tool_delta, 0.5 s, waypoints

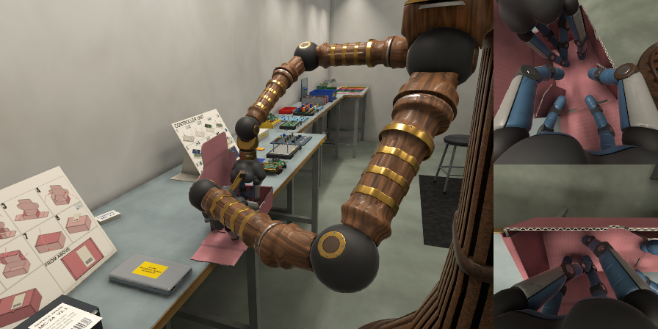R -13 531 1169, -2 100 0, -89 -1 -46, 0, tips 0 28 160, 31 -1 189, -1 34 189, -32 6 190. L -58 507 1048, 22 59 78, 96 -25 -8, 70, tips 0 45 179, 44 0 179, -1 -44 179, -42 0 179. Base. Camera 1362, -1 31 95, 100 4 0

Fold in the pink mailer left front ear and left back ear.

R498499513500500502500t500499500i507519501m500497499r491492500 L480489468508490530507t500501502i500500500m501495501r498500500 B501500500
